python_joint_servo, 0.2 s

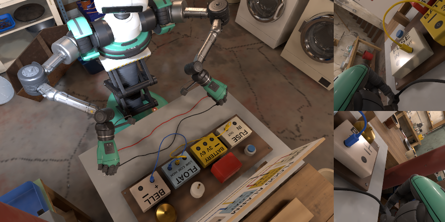R joints 116 57 -103 95 50 -69 48, 656 -340 94, 11 -36 -93, 98 -10 15, 0, tips 15 36 124, 16 58 125, 6 44 65, -10 41 57, -21 40 52. L joints 124 41 -112 104 -125 88 -103, 600 219 90, 3 37 -93, -94 -29 -15, 0, tips 14 -36 124, 16 -58 126, 7 -44 68, -10 -40 59, -21 -40 54. Torso joints 171. Base. Camera 1037 -317 982, -48 28 -83, 50 87 1
right.servo_j([2.018, 0.997, -1.793, 1.665, 0.871, -1.206, 0.833])
right.gripper.move(0.000)
right.move_thumb(0.015, 0.036, 0.124)
right.move_index(0.016, 0.058, 0.125)
right.move_middle(0.006, 0.044, 0.065)
right.move_ring(-0.010, 0.041, 0.057)
right.move_little(-0.021, 0.040, 0.052)
left.servo_j([2.161, 0.718, -1.952, 1.823, -2.187, 1.542, -1.804])
left.gripper.move(0.000)
left.move_thumb(0.014, -0.036, 0.124)
left.move_index(0.016, -0.058, 0.126)
left.move_middle(0.007, -0.044, 0.068)
left.move_ring(-0.010, -0.040, 0.059)
left.move_little(-0.021, -0.040, 0.054)
torso.move(0.171)
base.move(0.000, 0.000, 0.000)

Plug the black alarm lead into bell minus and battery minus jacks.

right.servo_j([1.997, 1.002, -1.724, 1.652, 0.898, -1.179, 1.006])
right.move_thumb(0.017, 0.052, 0.119)
right.move_index(0.019, 0.043, 0.120)
right.move_middle(0.006, 0.045, 0.063)
left.servo_j([2.135, 0.683, -1.882, 1.789, -2.186, 1.533, -1.606])
left.move_thumb(0.018, -0.051, 0.119)
left.move_index(0.019, -0.040, 0.120)
left.move_middle(0.007, -0.044, 0.065)
left.move_ring(-0.010, -0.041, 0.057)
left.move_little(-0.021, -0.041, 0.052)
